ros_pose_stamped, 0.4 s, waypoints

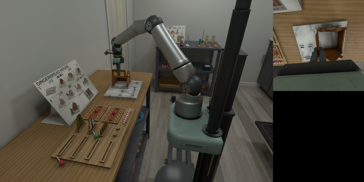R 545 -313 156, 0 -1 -100, 3 -100 1, 6. Base. Camera 141 827 620, 20 -86 -47, -98 -22 -2
pose: {position: {x: 0.5447, y: -0.3134, z: 0.1560}, orientation: {x: 1.000, y: 0.013, z: 0.002, w: 0.003}}
gripper: {position: 0.0057}
base: {forward: 0.0000, left: 0.0000, turn_left: 0.000}

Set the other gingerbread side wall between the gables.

pose: {position: {x: 0.5447, y: -0.3137, z: 0.1212}, orientation: {x: 1.000, y: 0.013, z: 0.003, w: -0.002}}
gripper: {position: 0.0000}
base: {forward: 0.0000, left: -0.0001, turn_left: 0.000}
